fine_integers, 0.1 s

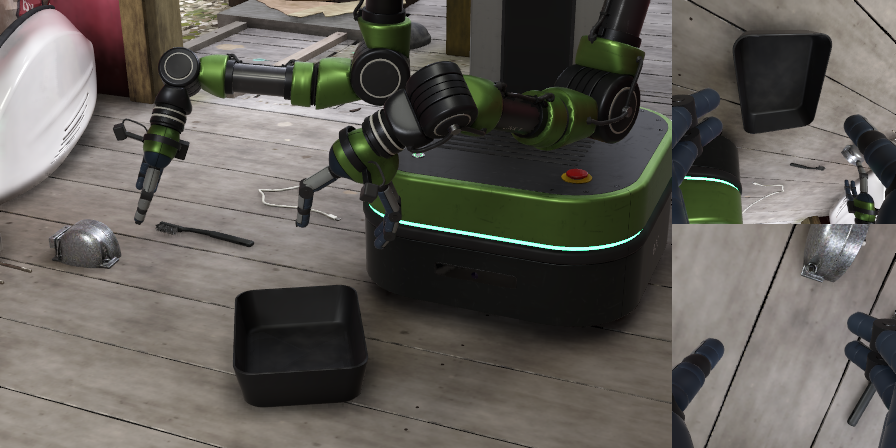R 296 -599 161, 7 -38 -92, -88 -46 13, 91, tips 0 -55 146, 12 54 147, -12 54 147. L 539 -88 302, -8 -34 -94, 45 -85 27, 92, tips 0 55 145, 12 -54 147, -12 -54 147. Camera 1766 519 939, -81 -41 -42, -44 90 -3
29592,-59942,16132,24275,-14326,3654,9121,0,-5465,14575,1151,5377,14668,-1151,5354,14668,53870,-8810,30248,27409,6316,-2216,9166,0,5455,14524,1151,-5421,14659,-1152,-5421,14659

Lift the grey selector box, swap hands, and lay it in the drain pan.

28075,-66346,16117,22831,-16468,4180,9130,0,-5470,14548,1152,5350,14642,-1151,5388,14665,53887,-8815,30249,27410,6315,-2218,9202,0,5483,14521,1151,-5433,14626,-1151,-5433,14626
